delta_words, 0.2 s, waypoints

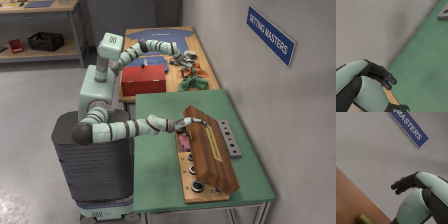R 115 781 899, 69 72 6, 72 -69 6, 81, tips 13 -8 103, 18 86 105, 3 85 106. L 109 839 1498, 1 100 0, -100 1 7, 40, tips 13 -13 104, 18 -66 105, 3 -65 105. Base. Camera 1847, -1 60 80, 100 2 0

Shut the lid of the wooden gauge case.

R left 6 down 5 near 1 tipright 1 close 6t502506502i500500500m500500500 L right 0 close 1t500500500i500500500m500500500 B500500500
